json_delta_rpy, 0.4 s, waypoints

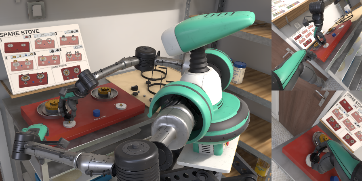R 548 164 107, 2 3 -100, 97 -24 2, 31, tips 15 23 124, 24 69 125, 6 70 125, -10 43 56, -22 42 51. L 478 382 120, 23 -32 -92, -52 76 -39, 90, tips 15 6 125, 21 -99 126, 4 -99 125, -12 -100 122, -28 -99 104. Base. Camera -115 938 729, 38 -81 -44, -89 -44 5

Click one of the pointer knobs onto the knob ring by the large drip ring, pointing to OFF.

{"right": {"position": {"x": 0.0, "y": -1.8, "z": -6.9}, "rotation": {"roll": -0.1, "pitch": 0.5, "yaw": 0.0}, "grip": 0.17, "thumb": {"thumb_x": 2.8, "thumb_y": 19.7, "thumb_z": -5.1}, "index": {"index_x": -1.5, "index_y": -11.4, "index_z": -2.9}, "middle": {"middle_x": -0.2, "middle_y": -8.5, "middle_z": -2.8}, "ring": {"ring_x": -0.4, "ring_y": -0.5, "ring_z": -0.2}, "little": {"little_x": 0.4, "little_y": 0.0, "little_z": -0.1}}, "left": {"position": {"x": 0.1, "y": -0.2, "z": 0.0}, "thumb": {"thumb_x": 0.1, "thumb_y": 0.1, "thumb_z": 0.2}, "index": {"index_x": 0.0, "index_y": -0.2, "index_z": 0.0}, "middle": {"middle_x": 0.0, "middle_y": -0.2, "middle_z": 0.0}, "ring": {"ring_x": 0.0, "ring_y": 0.2, "ring_z": 0.0}, "little": {"little_x": -0.1, "little_y": -0.5, "little_z": 0.2}}}
